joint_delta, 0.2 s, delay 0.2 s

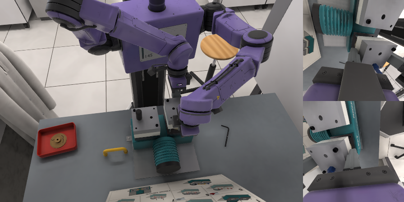R joints 149 15 60 127 -42 -68 31, 351 -19 157, 26 -4 -97, -95 18 -26, 0. L joints 104 4 84 70 -20 -123 8, 467 -40 161, -27 5 -96, -95 18 27, 0. Torso joints 653. Base. Camera 770 -243 807, -56 17 -81, 30 95 -1

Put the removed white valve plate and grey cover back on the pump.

R510493492498478501512500 L496500496509520493507500 B500500500
